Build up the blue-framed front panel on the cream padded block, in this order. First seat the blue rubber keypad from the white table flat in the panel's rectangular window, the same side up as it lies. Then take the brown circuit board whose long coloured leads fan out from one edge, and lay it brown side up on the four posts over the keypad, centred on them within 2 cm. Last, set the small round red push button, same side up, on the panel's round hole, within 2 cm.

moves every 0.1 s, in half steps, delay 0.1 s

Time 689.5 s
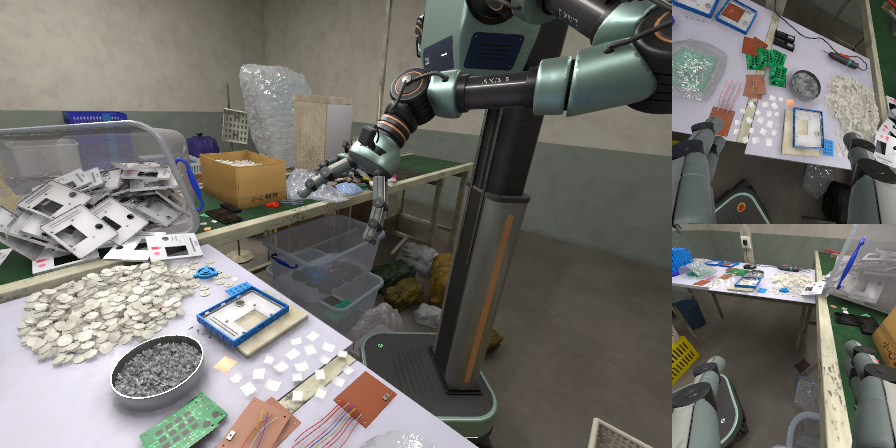C521 R503572563451546426415491551126t500425646i512574647m488574647e596500598 L505546378447579469423471557126t500575645i512426647m488426647e602485356

R502498501 L502498501
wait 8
R501498498 L500500500504496502500t500499500i500501500m500501500
R502490490 L488506508515476511500t500491500i500509500m500509500
R504482484 L475510518528454520500t500488500i500512500m500512500
R506478481 L470512525540442525500t500489500i500511500m500511500
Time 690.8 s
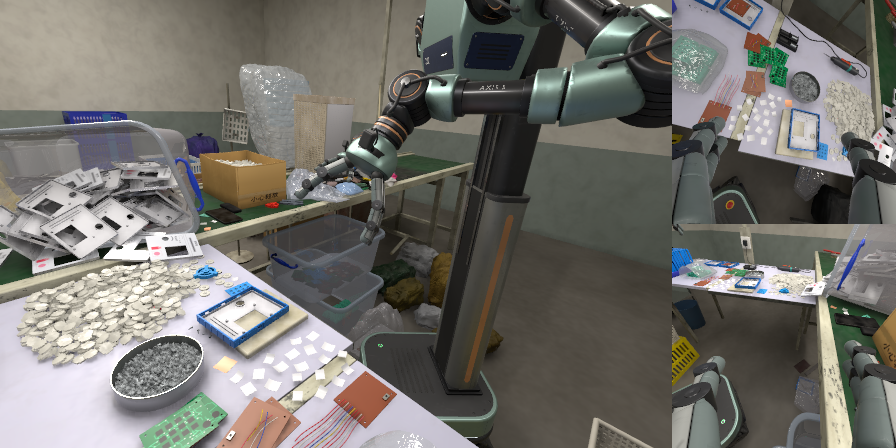C521 R503571561451546426415491551126t500425646i512574647m488574647e596499598 L503547379447579469418463544122t500570646i512431647m488431647e604489359

R506478481 L470512525541442526500t500491500i500511500m500511500
R504476480 L469514524543440526500t500493500i500511500m500511500
R504476480 L467514523541440526500t500494500i500511500m500511500
R505476478 L467514523544440525500t500494500i500511500m500511500
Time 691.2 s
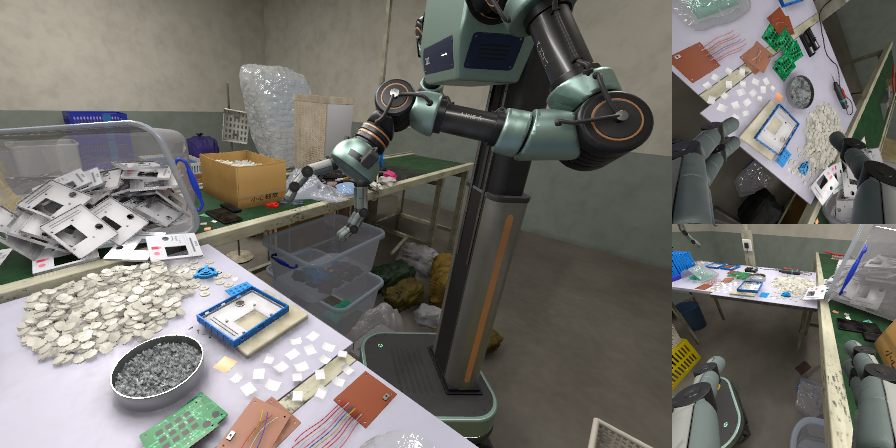C521 R503566557451546426415491551126t500425646i512574647m488574647e598496601 L496550385446579470419442493096t500559646i512445647m488445647e604509378

R505478478 L469514524545440523500t500494499i500511497m500511497
R505476478 L469512524545440523500t500493499i500511493m500511493
R505476478 L469512522546442521500t500492500i500505497m500505497
R505476478 L469514522546440519500t500491498i500504495m500504495
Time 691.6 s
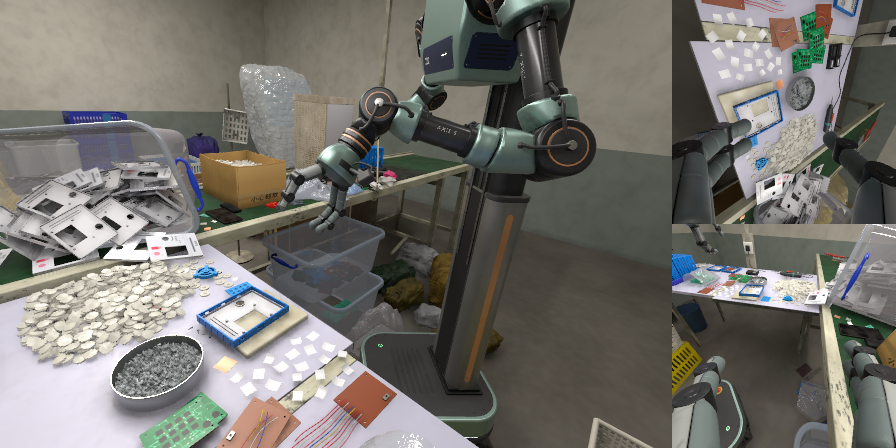C521 R504562553451546426415491551126t500425646i512574647m488574647e600493603 L489553390446579472444441441075t500551645i512459643m488459643e599519394

R506478479 L468514521546440519500t500491494
R506476479 L468512521545440516500t500497498i500502499m500502499
R505476478 L469512524546438515500t500493501i500507498m500507498
R504476480 L469512522545440512500t500497496i500500499m500500499
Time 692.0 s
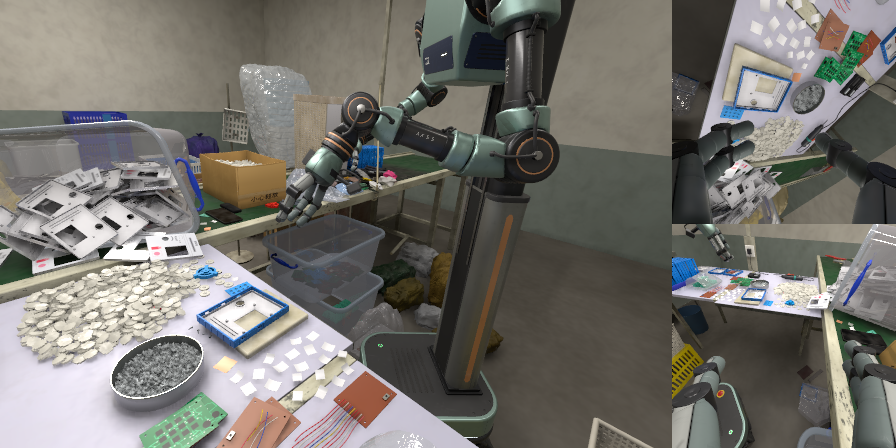C521 R505557548451546426415491551126t500425646i512574647m488574647e600489605 L481556395448582476485463408064t500543642i512461640m488461640e591523403

R505476478 L468514521546438510500t500493498i500503499m500503499
R506476479 L468512521545436507500t500489496i500506499m500506499
R505476478 L467512523545436506500t500501499i500499500m500499500
R505476478 L468512521544434503500t500504498i500497500m500497500
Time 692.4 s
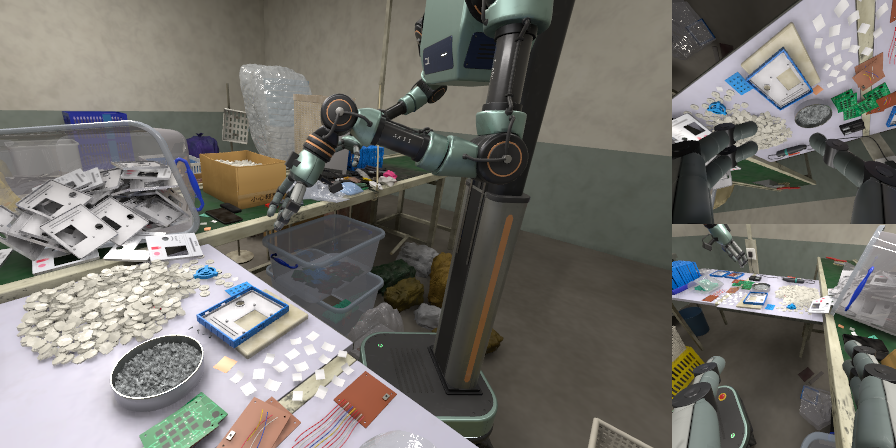C521 R506552544451546426415491551126t500425646i512574647m488574647e600486608 L474559400453586480531495405050t500533640i512467639m488467639e581525410

R505478478 L469512522540434501500
R506476479 L469512522539432499500
R506476479 L469512522538432496500i500498500m500498500
R506476479 L468510521536432495500
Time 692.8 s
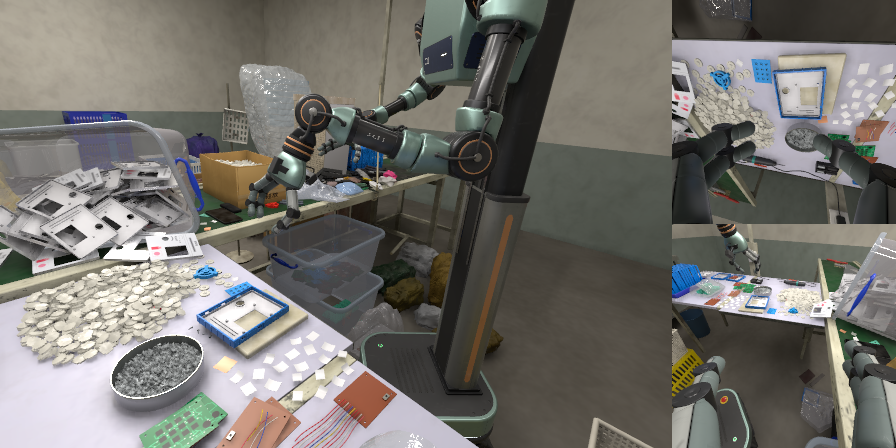C521 R506548540451546426415491551126t500425646i512574647m488574647e599482610 L467562405462591486572520434059t500539638i512462639m488462639e569525414

R505476478 L468510521533430494500
R505476476 L468512519530430491500
R507476477 L468512521529428488500
R506476479 L468512521527426487500
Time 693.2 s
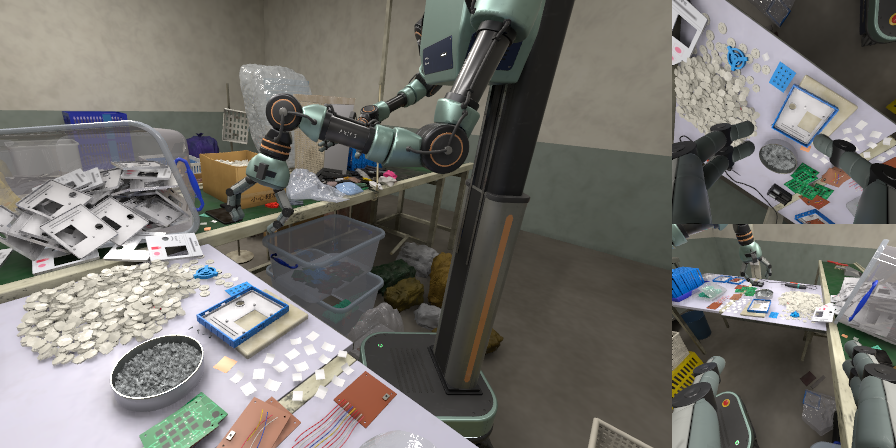C521 R507543535451546426415491551126t500425646i512574647m488574647e598479612 L460565410474596491595525483061t500539638i512462639m488462639e556522418

R506476479 L468512521523426486500
R505476478 L469512522519428484500
R506476479 L469510522516426483500
R506476479 L468510519511426483500
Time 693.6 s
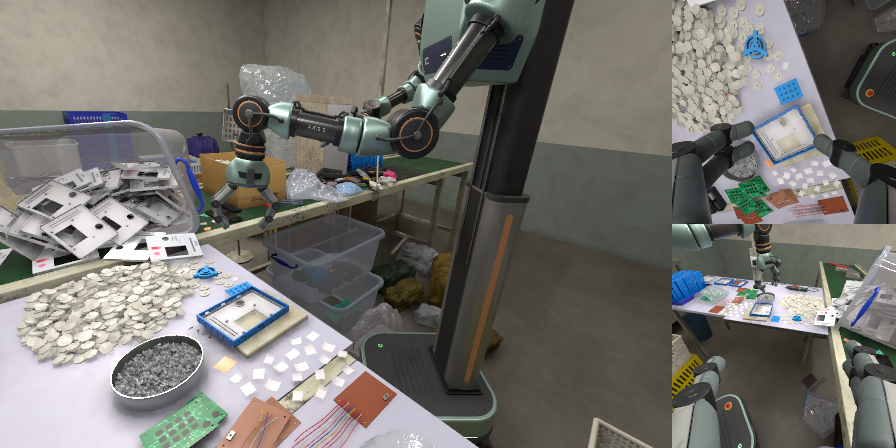C521 R508538531451546426415491551126t500425646i512574647m488574647e596476613 L453568416489599497591511539061t500539638i512462639m488462639e541515420

R506476479 L471510518509432484500
R503484486 L482506512506456490500
L494500504503482497500
hold
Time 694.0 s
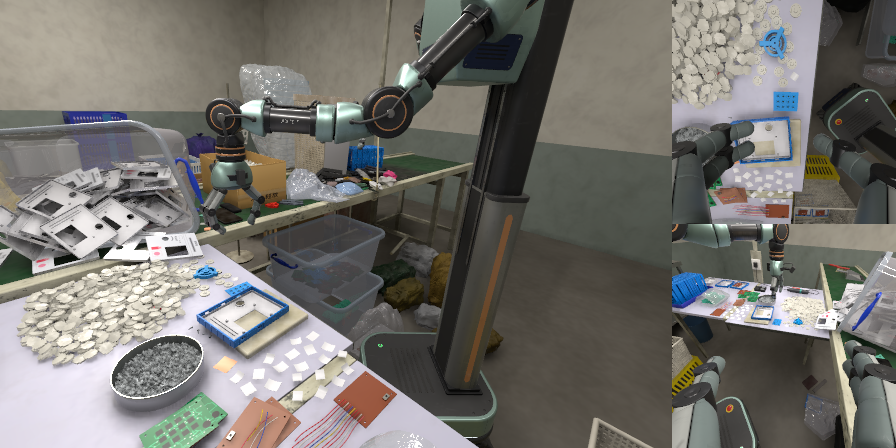C521 R508535528451546426415491551126t500425646i512574647m488574647e595475615 L448570419500600500569500572061t500539638i512462639m488462639e528506421

hold
hold
R503498499
hold
L503498497
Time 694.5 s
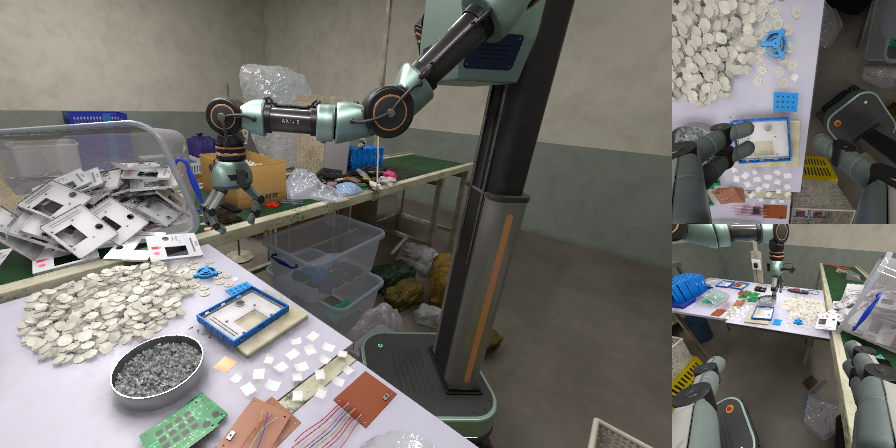C521 R508535528451546426415491551126t500425646i512574647m488574647e595475614 L448570419500600500569500573061t500539638i512462639m488462639e528506421

hold
hold
hold
R503500499e500504500 L501502498
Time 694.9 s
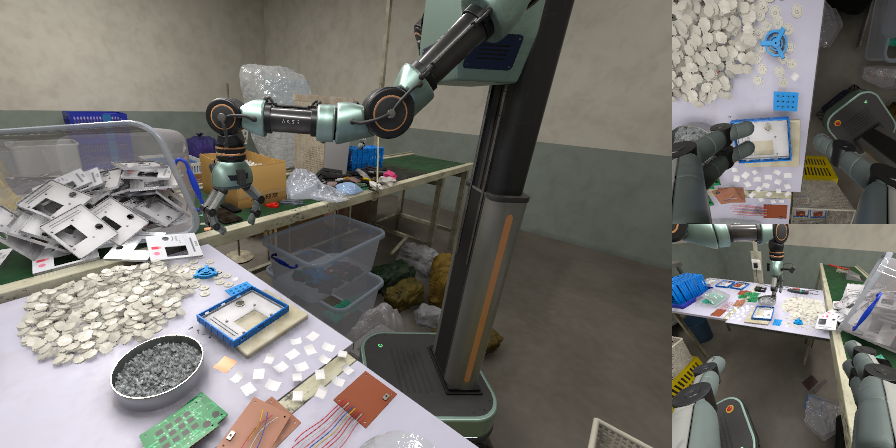C521 R508535527451546426415491551126t500425646i512574647m488574647e595475614 L448570419500600500569500573061t500539638i512462639m488462639e528506421

R503510499e500514500 L501512498e496510500
R503526499e500528500 L503524499e497524501
R502540501e507548494 L503540499e497538501
R502550501e520570482 L503550499e496538500
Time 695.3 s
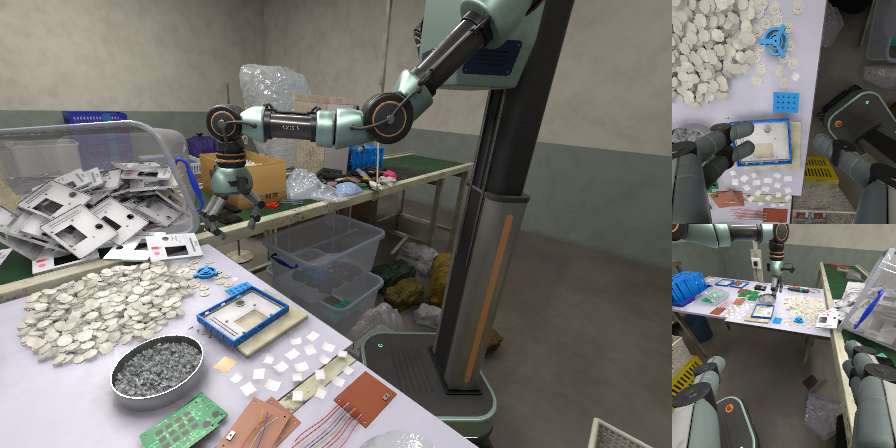C521 R508539528451546426415491551126t500425646i512574647m488574647e596478614 L448574419500600500569500573061t500539638i512462639m488462639e528509421

R501546498e517564485 L503546499e496536500
R503538499e502546496 L503538499e497538501
R503536499e497538503 L503536499e497538501
R503536499e497538503 L503536499e497538501
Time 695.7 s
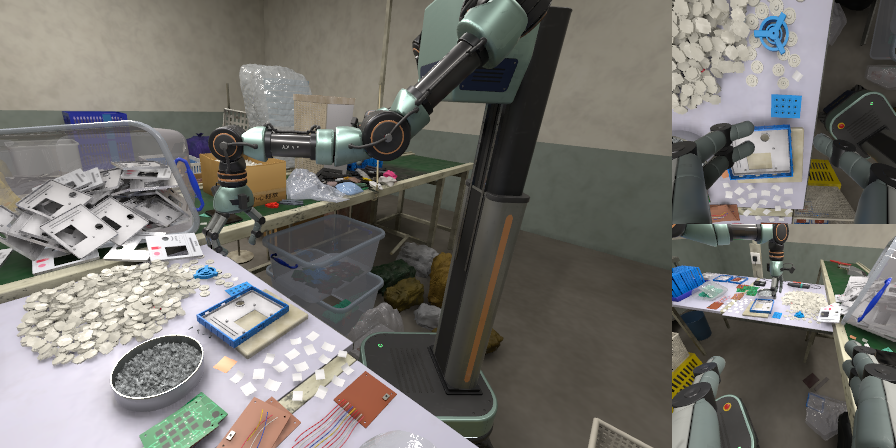C521 R508549528451546426415491551126t500425646i512574647m488574647e598490612 L448584419500600500569500573061t500539638i512462639m488462639e528517421

R503538499e500540500 L500538500e497538501
R503538499e497540501 L503538499e497540501
R503538499e498542499 L503538499e497540501
R503536499e494536504 L503536499e498540499
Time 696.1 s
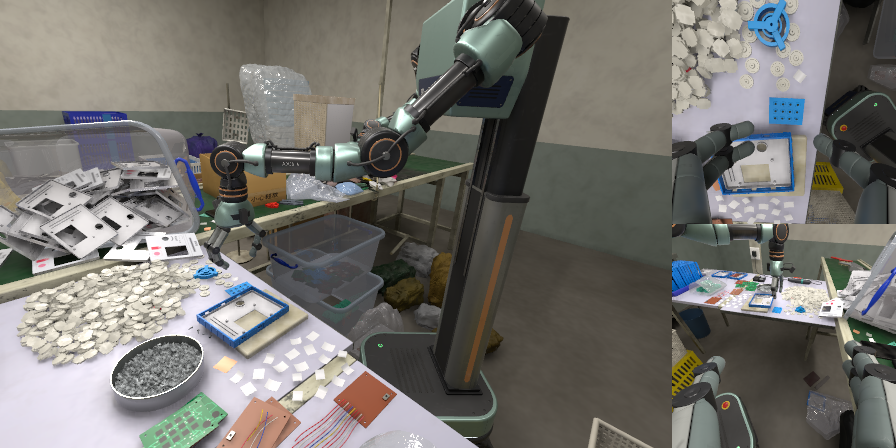C521 R508557528451546426415491551126t500425646i512574647m488574647e598499612 L448593419500600500569500573061t500539638i512462639m488462639e528526421

R503526499e477514519 L501526498e498540499
R503510499e478500517 L501510498e498524499
Re491498505
hold
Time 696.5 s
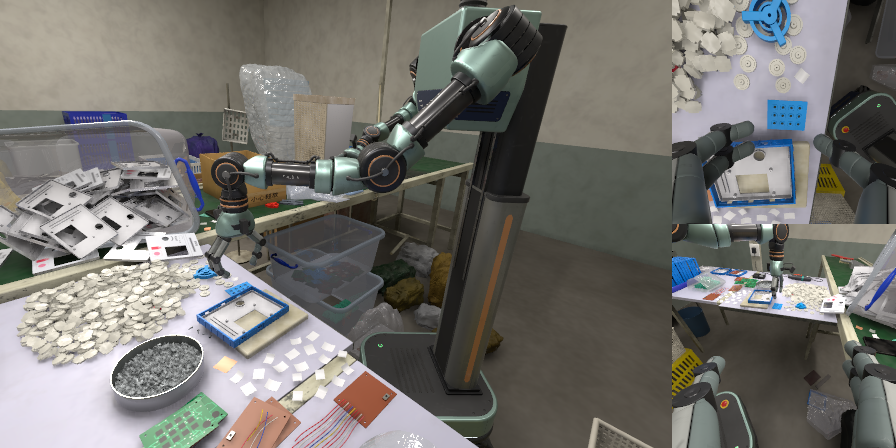C521 R508562527451546426415491551126t500425646i512574647m488574647e595502615 L448598419500600500569500573061t500539638i512462639m488462639e528534421

hold
hold
L500528504
L498554510
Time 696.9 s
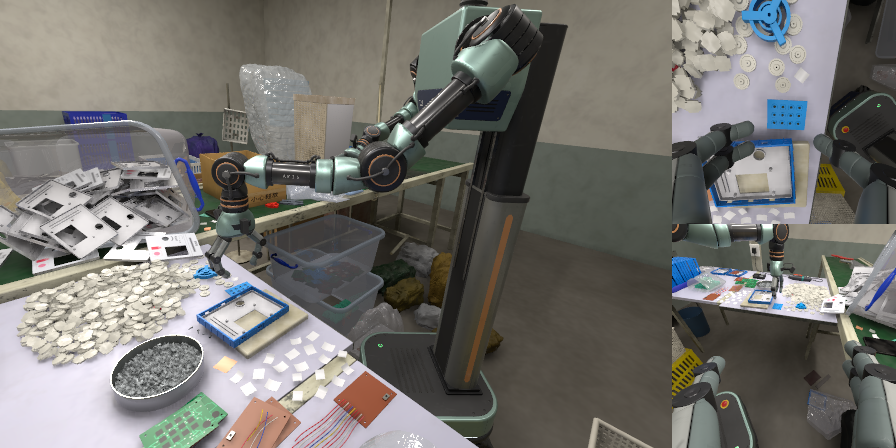C521 R508562527451546426415491551126t500425646i512574647m488574647e595502614 L448598419500600500569500573061t500539638i512462639m488462639e528534421

L499558513
L499548508
L500526504
R503498499
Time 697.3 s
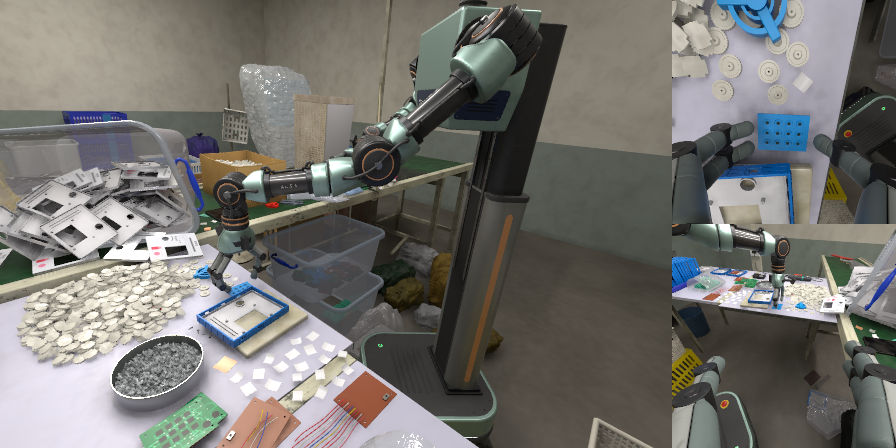C521 R508562528451546426415491551126t500425646i512574647m488574647e595502614 L448610421500600500569500573061t500539638i512462639m488462639e525531422

hold
hold
hold
L500504496501502498500
L500508496503502497500
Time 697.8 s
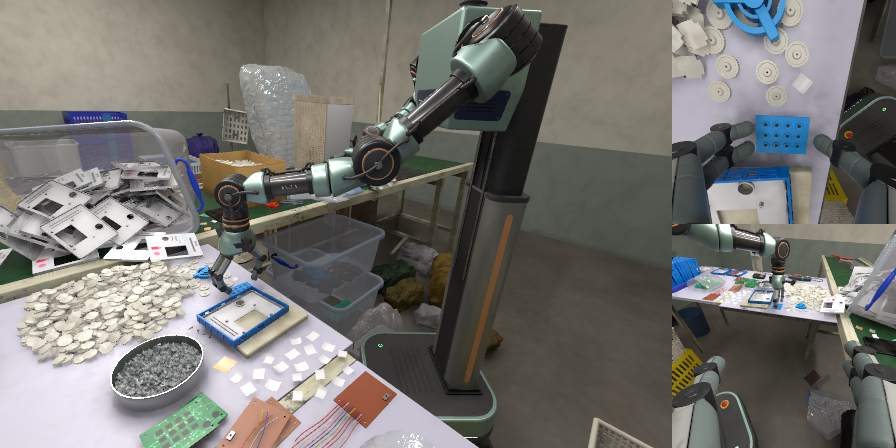C521 R508562527451546426415491551126t500425646i512574647m488574647e595502614 L448610422500600500569500573061t500539638i512462639m488462639e525531422

L500508496
L503510499
L503510499
L503510499
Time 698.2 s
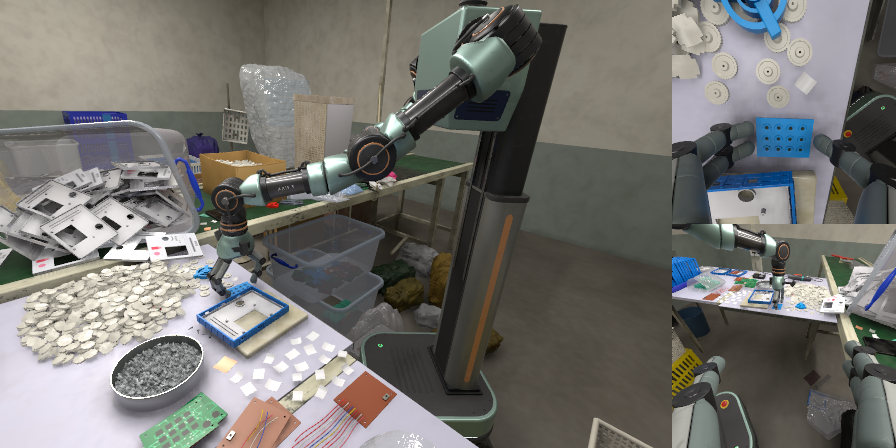C521 R508562527451546426415491551126t500425646i512574647m488574647e595502614 L447612421501600502569498572061t500539638i512462639m488462639e522528421

L503508499
L503498499
Li500499501m500499501
hold
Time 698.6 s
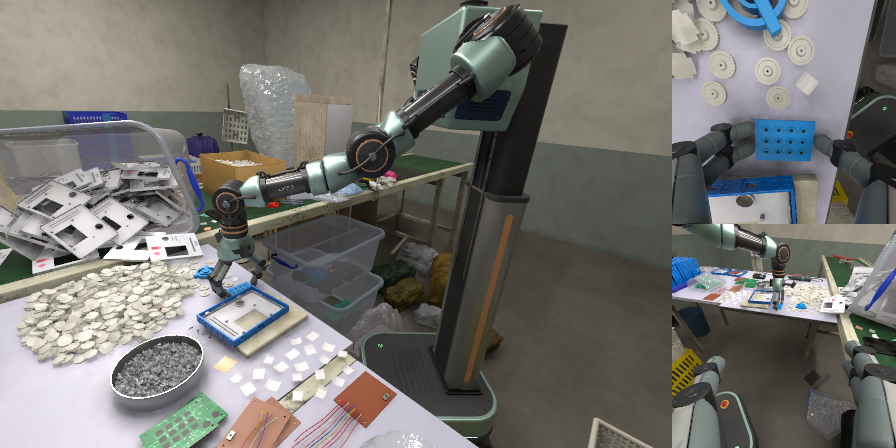C521 R509562528451546426415491551126t500425646i512574647m488574647e595502614 L447613421501600501569498572061t500540638i512462639m488462639e521527421

hold
hold
hold
L503502499
L503504499
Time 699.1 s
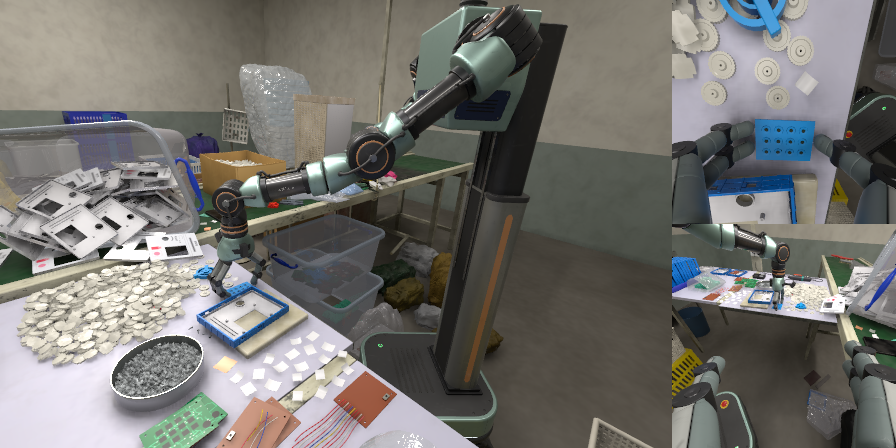C521 R508562528451546426415491551126t500425646i512574647m488574647e595502614 L447613421501600501569498572061t500540638i512462639m488462639e521527421

hold
hold
L504508500t500498498i500504495m500504495
L504510500t500494493i500505494m500505494
L504512500i500505493m500505493
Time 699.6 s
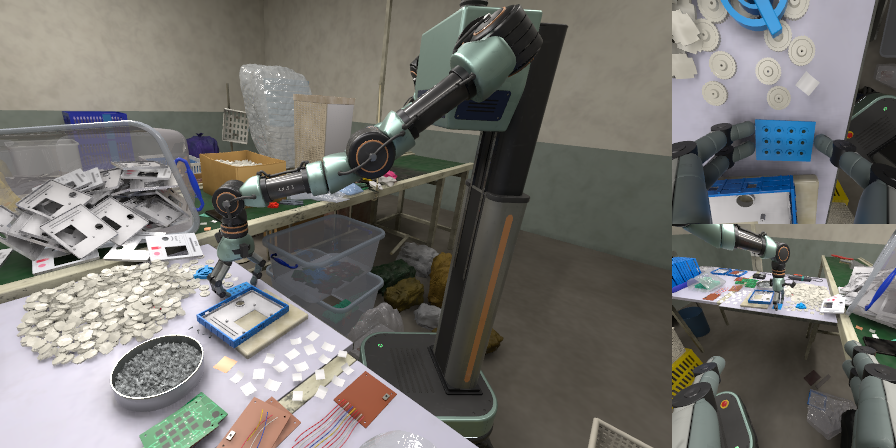C521 R508562528451546426415491551126t500425646i512574647m488574647e595503614 L447614421501600501569499572060t500540638i512463638m488463638e521527421

L503510499t500497500i500500501m500500501
L503506499t500496503i500502503m500501503
Lm500502504
Lt500494500i500503500m500503500
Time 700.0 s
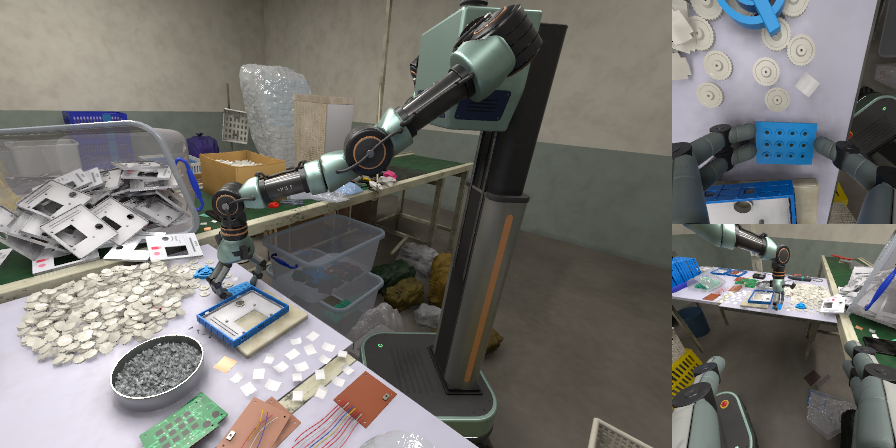C521 R509562528451546426415491551126t500425646i512574647m488574647e595503614 L447614421501600502569498572056t500539634i512465635m488465635e520525421

hold
L503510497i500503498m500503498
L503508497
L503506497
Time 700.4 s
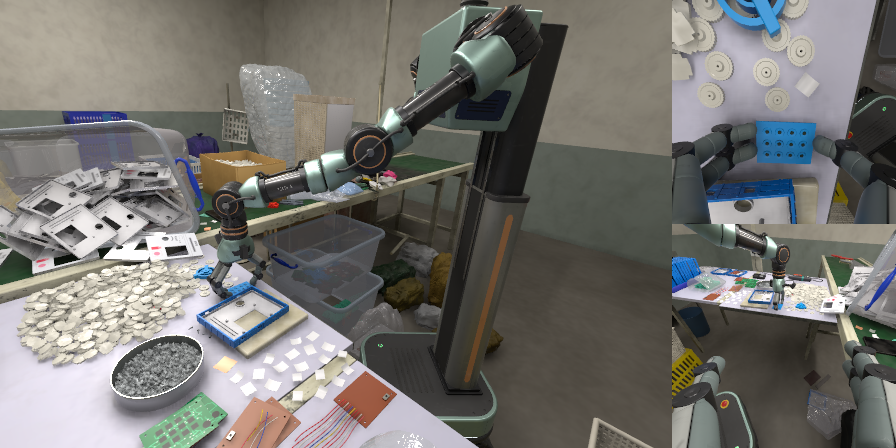C521 R508562528451546426415491551126t500425646i512574647m488574647e595503614 L447614421501600502569498572055t500538635i512465635m488466635e519525421

hold
L503504497
hold
Lt500495499
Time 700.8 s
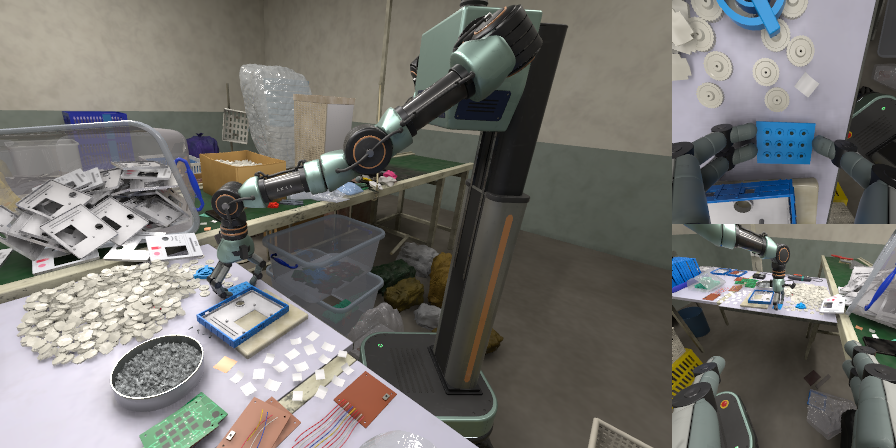C521 R508562528451546426415491551126t500425646i512574647m488574647e595503614 L447614421501600502569498572054t500537635i512466634m488466635e519525421

hold
hold
L503496497i500503499m500503499
L503488497
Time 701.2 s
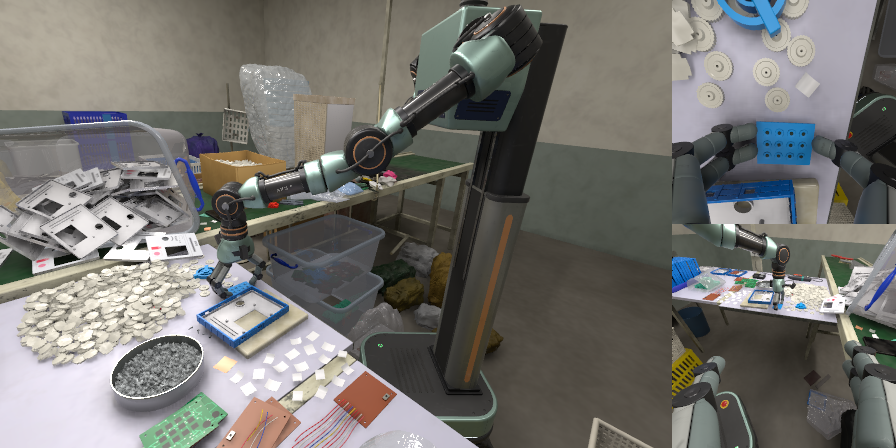C521 R508562528451546426415491551126t500425646i512574647m488574647e595503614 L447615421501600502569498572053t500537634i512466634m488466634e520525421

L503478499
L503470499
L505458493
L509448482500498500500
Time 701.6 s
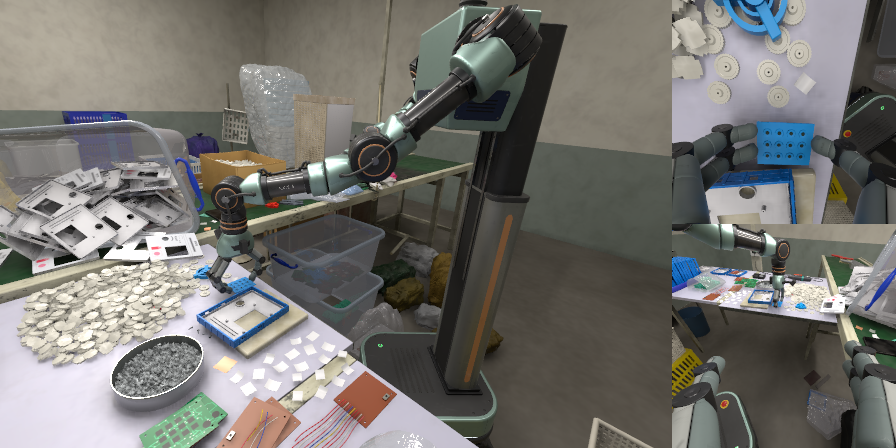C521 R508562527451546426415491551126t500425646i512574647m488574647e595502614 L447611421501600502569498572052t500536634i512466634m488466634e523529421

L522452457500494500500
L535462430498490499500
L543478410497490501500
L543492405499490502500
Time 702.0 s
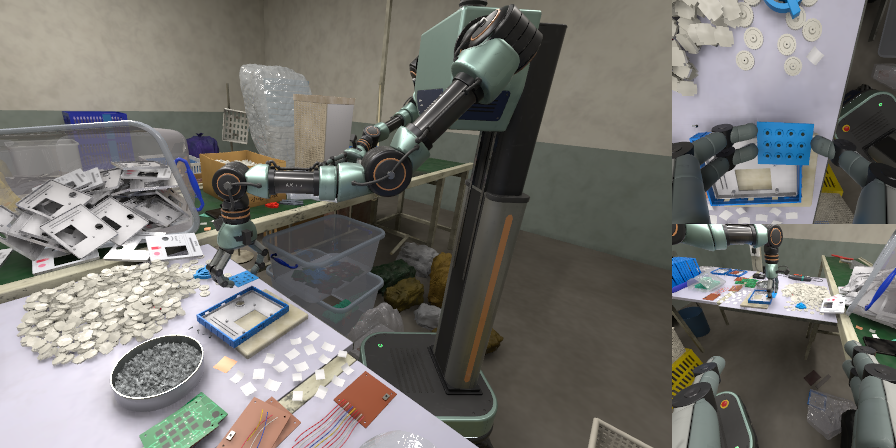C521 R508562528451546426415491551126t500425646i512574647m488574647e595502614 L452601410501600501566499575052t500536634i512466634m488466634e530535417

L542502407500490500500
L539508416498490499500
L529518439
L517524464
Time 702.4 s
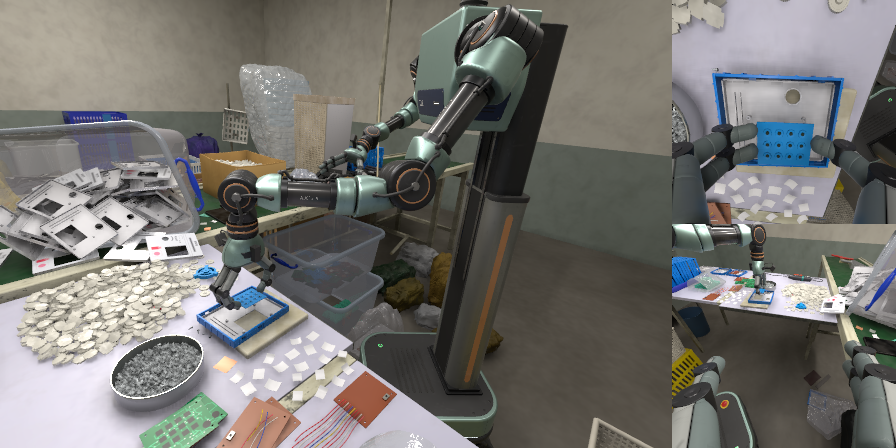C521 R508562527451546426415491551126t500425646i512574647m488574647e595502614 L460602392500600500560500580052t500536634i512466634m488466634e538539404

L508518486
hold
hold
L502498501
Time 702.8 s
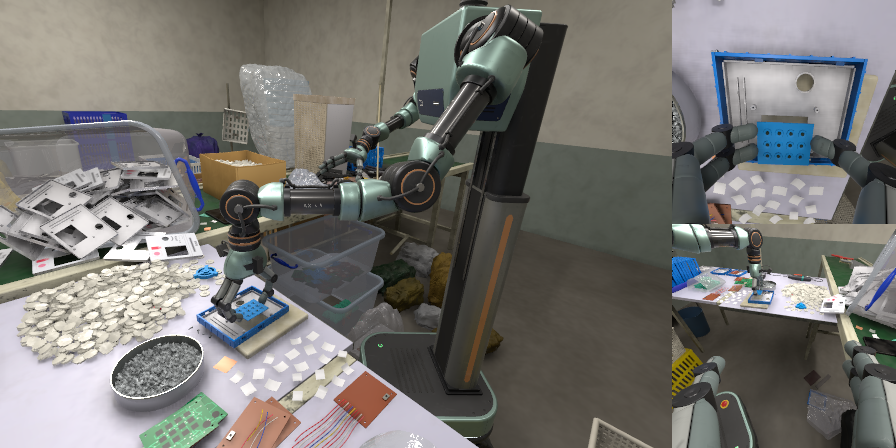C521 R508562527451546426415491551126t500425646i512574647m488574647e595503614 L462605389500600500560500580052t500535634i512466634m488467634e540539402

hold
hold
L502498501
hold
L502498501
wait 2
L500500500502498501500
L498504499
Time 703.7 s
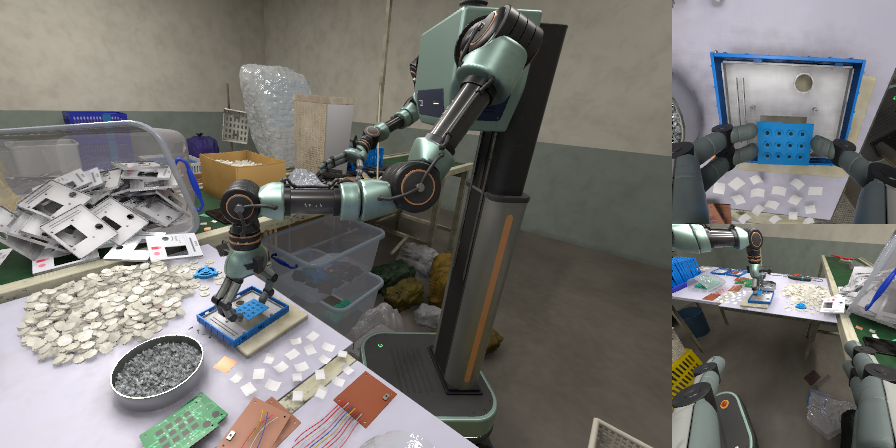C521 R508562527451546426415491551126t500425646i512574647m488574647e595502614 L462605389500600500560500580052t500535634i512466634m488467634e540539402

L499506497502498501500
L501508498
L503510499
L502512501t500496498
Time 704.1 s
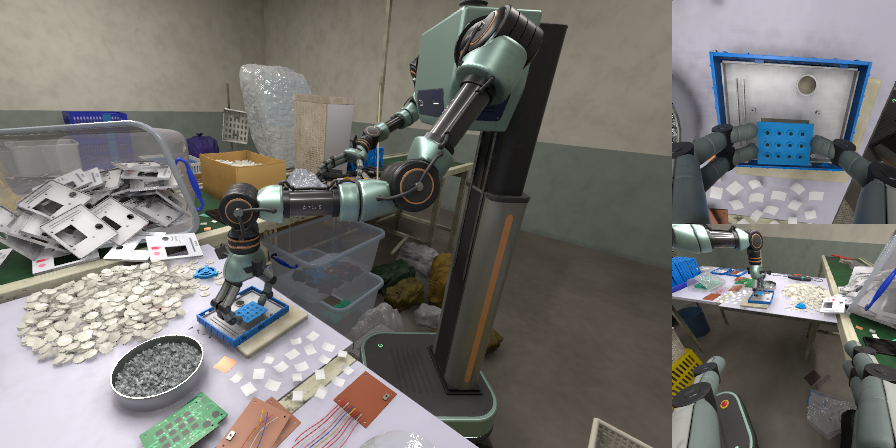C521 R508562527451546426415491551126t500425646i512574647m488574647e595502614 L461607389500600501559499581052t500535634i512466634m488467634e539538402

L502510501
L503510499
L503510499
L503510499499500502500
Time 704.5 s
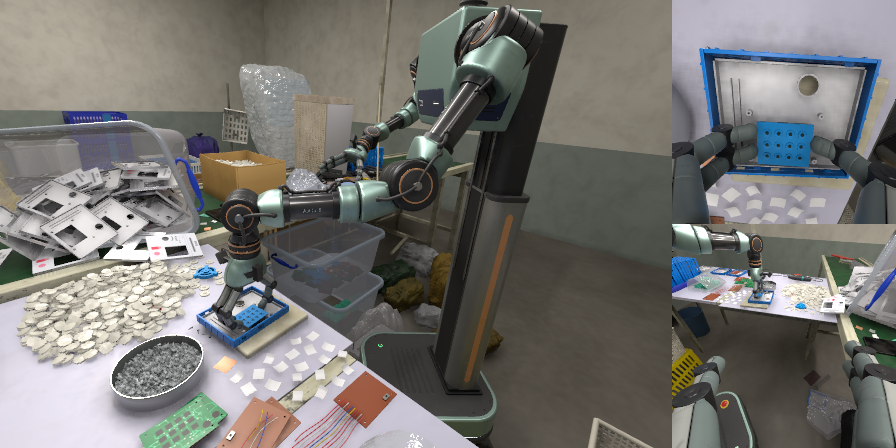C521 R508562527451546426415491551126t500425646i512574647m488574647e595502614 L461610389500600501559499581051t500535633i512466634m488466634e539538402

L503510499
L503498499500500500500
hold
hold
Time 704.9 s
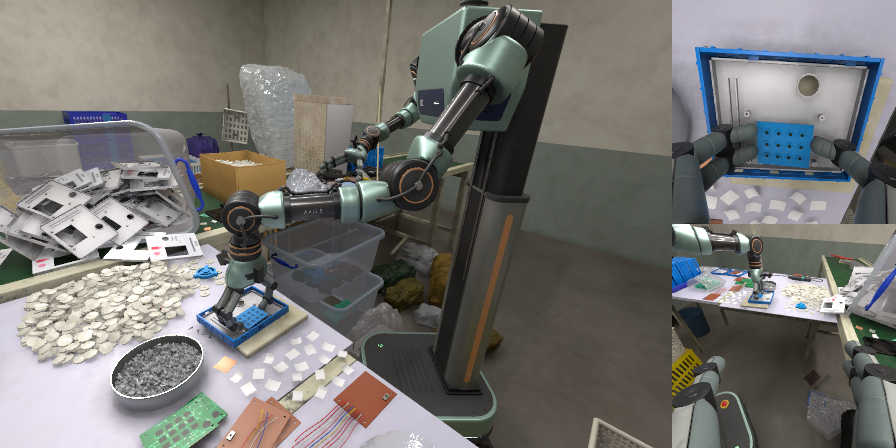C521 R508562528451546426415491551126t500425646i512574647m488574647e595503614 L461610389500600501559500581051t500535633i512466634m488466634e539538402

hold
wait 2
L503496499t500497499
L503492499t500499500i500501500m500501500
L502490501t500501501i500499501m500499501
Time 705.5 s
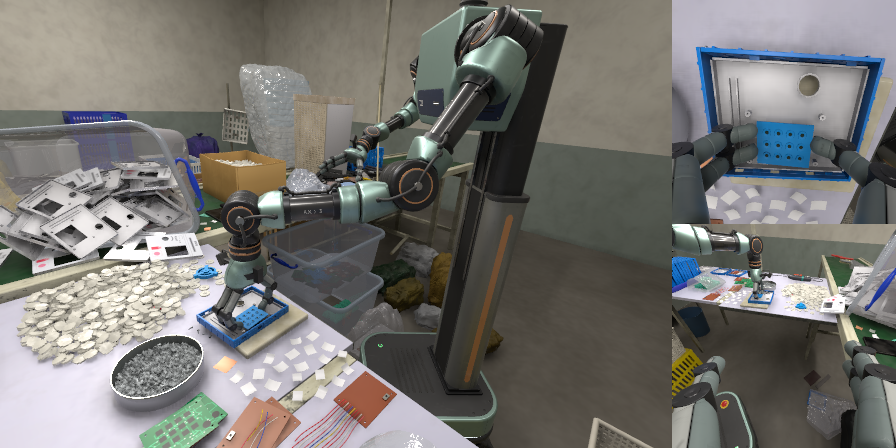C521 R508562527451546426415491551126t500425646i512574647m488574647e595502614 L461610389500600501559500581051t500535633i512466634m488466634e539538402

L500490500t500502503i500498503m500498503
L500490500t500502504i500497505m500497505
L501488498t500502505i500496506m500496506
L503482499t500502504
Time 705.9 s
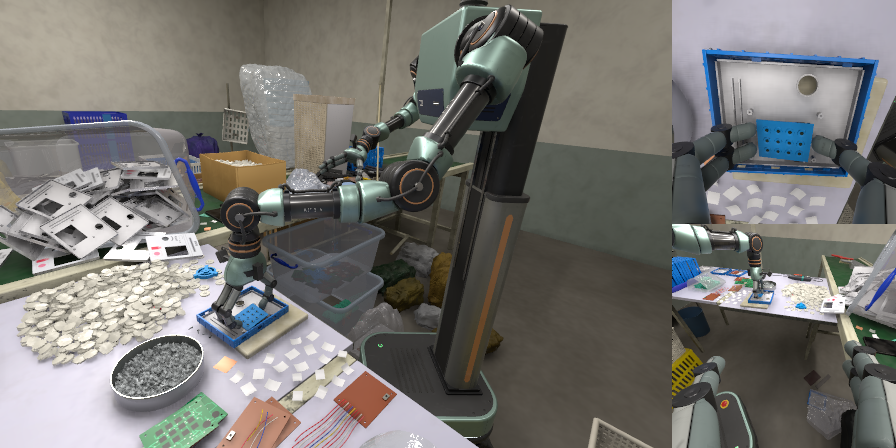C521 R508562527451546426415491551126t500425646i512574647m488574647e595502614 L461609389500600501559500581055t500537635i512464636m488465636e539539402

L504472500m500498502
L507452499498496504500i500499501
L514440493498490510500
L530446480496478520500t500501500
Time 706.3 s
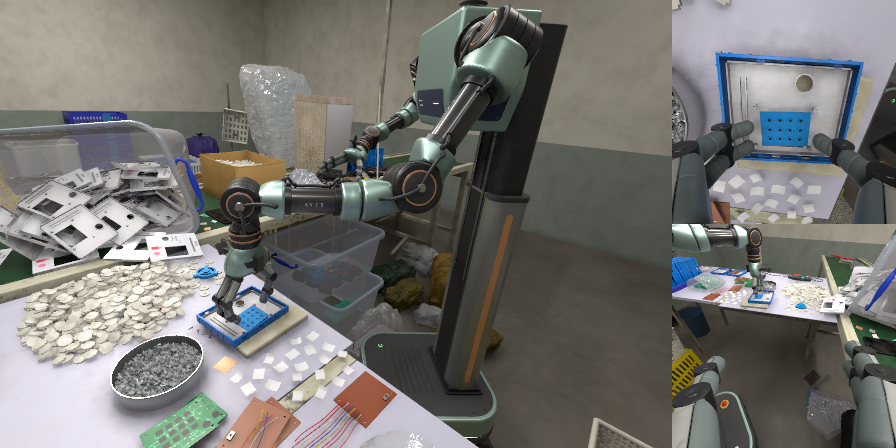C521 R508562527451546426415491551126t500425646i512574647m488574647e595502614 L462602389499600500558501581061t500539640i512461641m488461641e541539401

L548456468492466529500t500502500
L562474460493460534500
L573488454494456536500
L579498450495452534500
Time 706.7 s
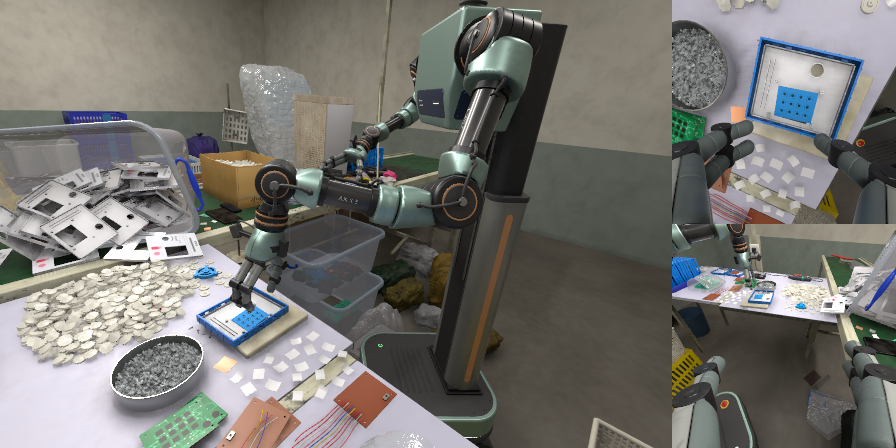C521 R508562527451546426415491551126t500425646i512574647m488574647e595503614 L470593383480598493538514591063t500541640i512460641m488461641e560544392

L581500449498450532500
L582500447502450522500
L586500442507446516500
L585498440512444507500
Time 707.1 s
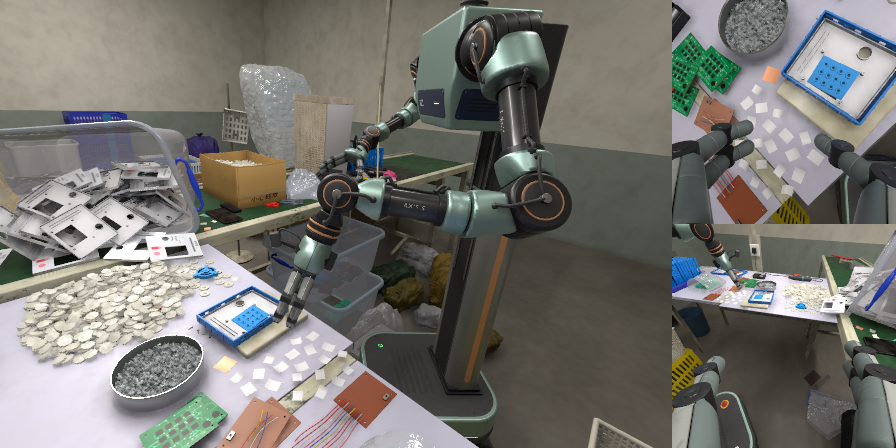C521 R508562527451546426415491551126t500425646i512574647m488574647e595503614 L487593372464591481499520598063t500541640i512460641m488461641e587538376

L583498441516446498500
L579498444520448489500
L574500446525450482500
L569508448528452479500
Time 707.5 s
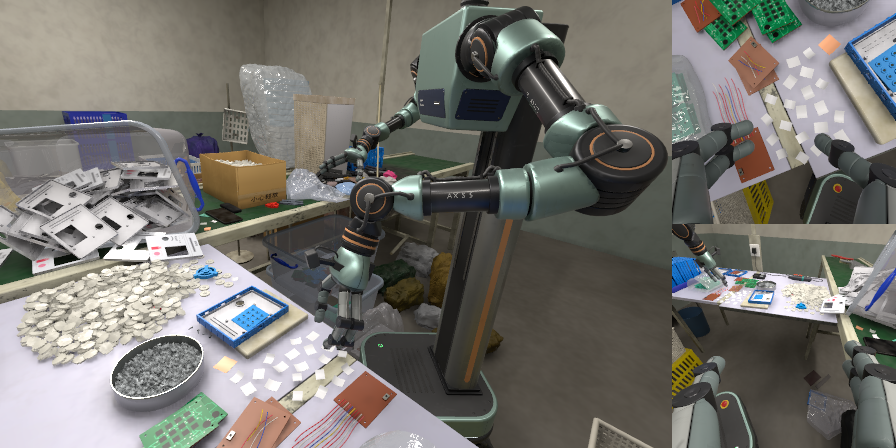C521 R508562527451546426415491551126t500425646i512574647m488574647e595503614 L504593359473594478461510592063t500541640i512460641m488461641e595517356

L561518451529456477500
L545538460528460479500
L530556474525464482500
L517562490516478487500
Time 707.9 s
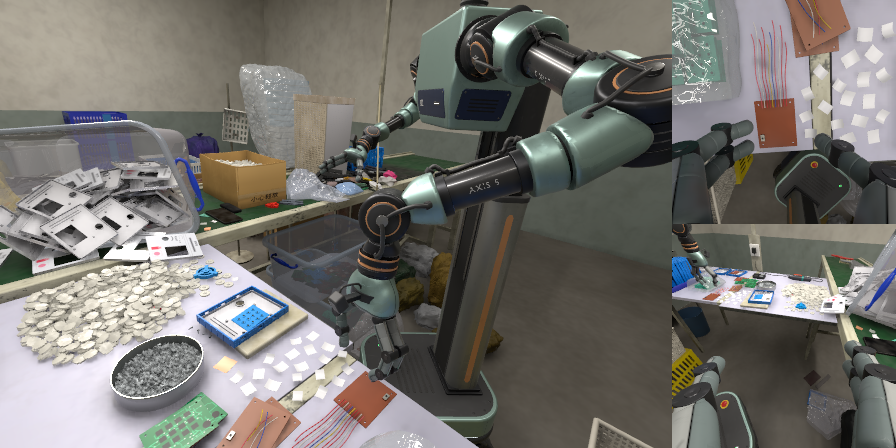C521 R508562527451546426415491551126t500425646i512574647m488574647e595503614 L516596350491599490437503577063t500541640i512460641m488461641e591502348

L506552500
L503534503501500498500
hold
hold
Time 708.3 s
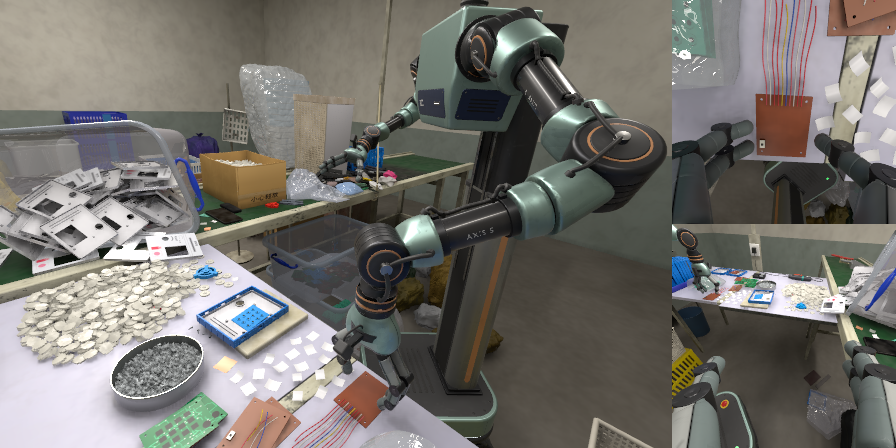C521 R508562527451546426415491551126t500425646i512574647m488574647e595503614 L519609348500600500427500569063t500541640i512460641m488461641e592518357

hold
L498462499491498505500
L493430508482498512500
L472428532472498521500
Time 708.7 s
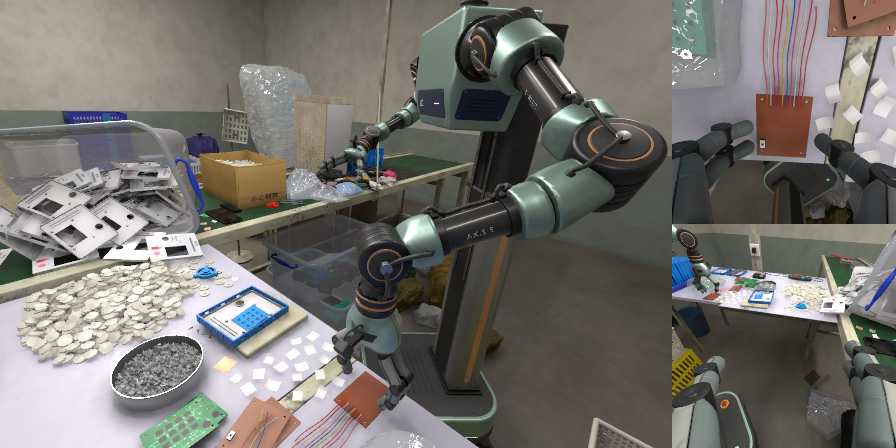C521 R508562527451546426415491551126t500425646i512574647m488574647e595503614 L519606348499600497427501568063t500541640i512460641m488461641e592515355

L450442553464498529500
L434464561467496532500
L427484561475496529500
L421496565484496524500
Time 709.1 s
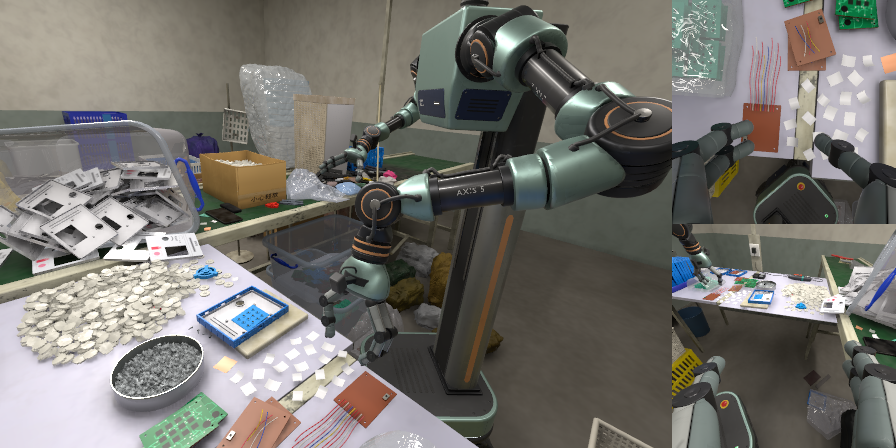C521 R508562527451546426415491551126t500425646i512574647m488574647e595503614 L510594356481595475425502566063t500541640i512460641m488461641e595515355

L417498570492496519500
L413498570501496507500
L412498568509494493500
L409498569515494480500
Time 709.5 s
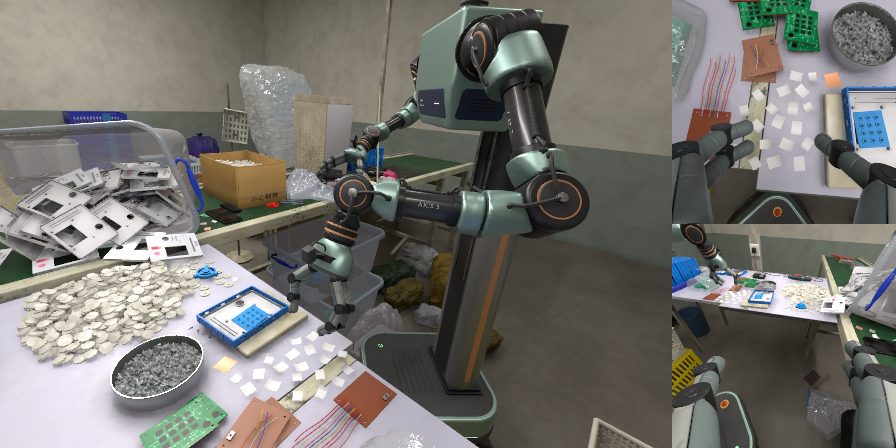C521 R508562527451546426415491551126t500425646i512574647m488574647e595503614 L494593368470590468423497564063t500541640i512460641m488461641e588541380

L413498566517492468500
L419500560518492462500
L435504549513494462500
L447510539510494465500
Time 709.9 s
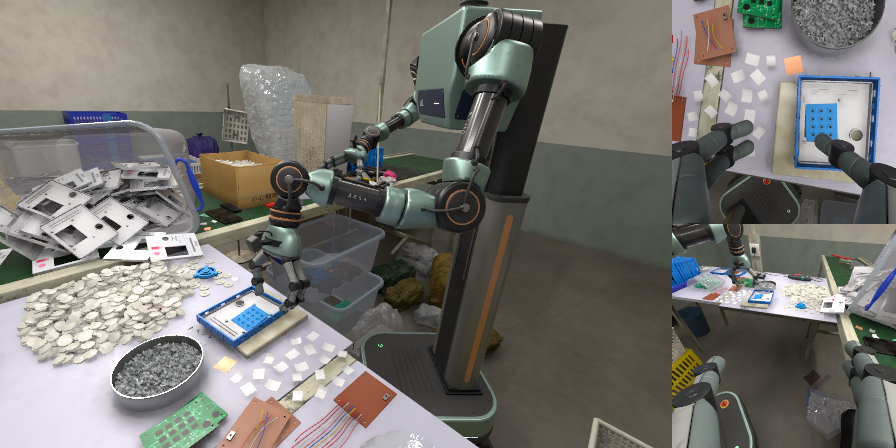C521 R508562528451546426415491551126t500425646i512574647m488574647e595503614 L473594385492597479420506560063t500541640i512460641m488461641e557547401

L459524531507494468500
L473542519504496474500
L487548510503496482500
L497538503
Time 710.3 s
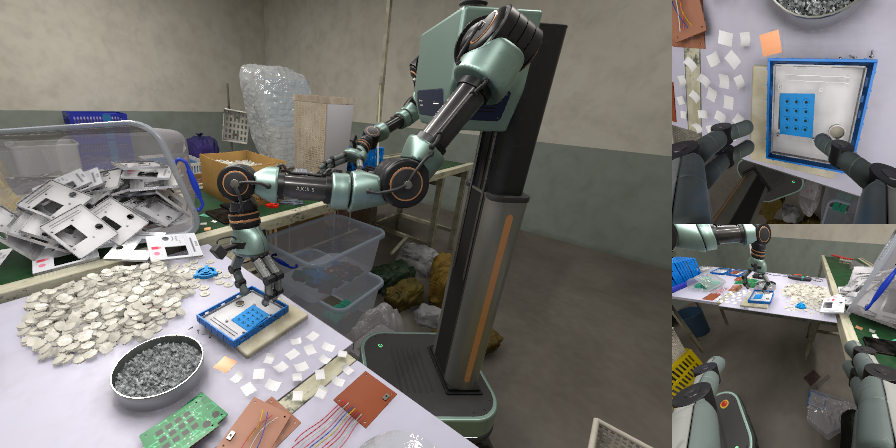C521 R508562528451546426415491551126t500425646i512574647m488574647e595502614 L465599392516597484421522558063t500541640i512460641m488461641e534537409

L503522499500500500500
hold
L504502500
L503500499
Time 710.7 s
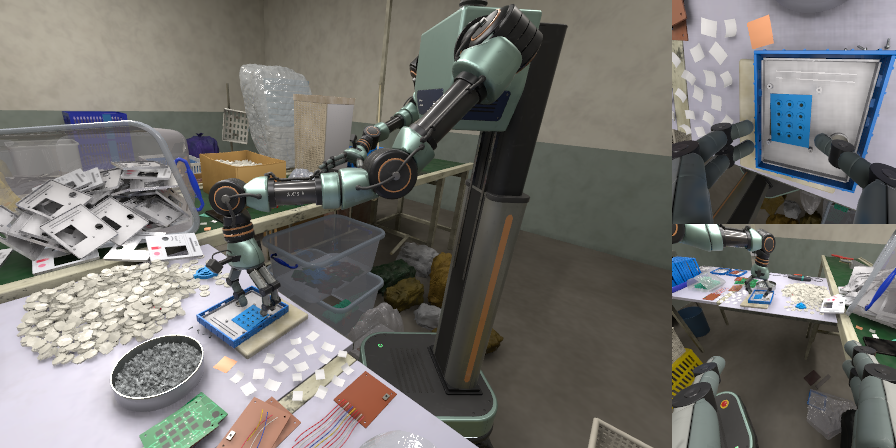C521 R508562527451546426415491551126t500425646i512574647m488574647e595502614 L464605392520597485422525557063t500541640i512460641m488461641e531535410

hold
hold
hold
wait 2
L507492499
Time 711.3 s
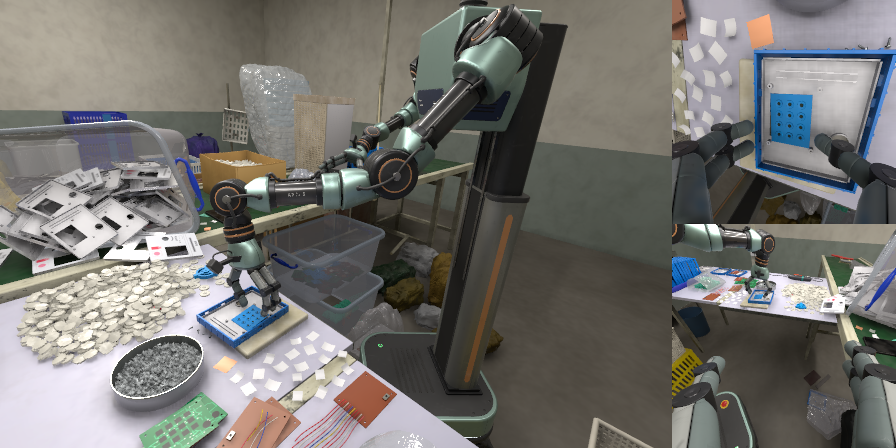C521 R508562527451546426415491551126t500425646i512574647m488574647e595503614 L464605392519597485422525557063t500541640i512460641m488461641e531535410

L513486499
L526488500
L539494501
L538500498
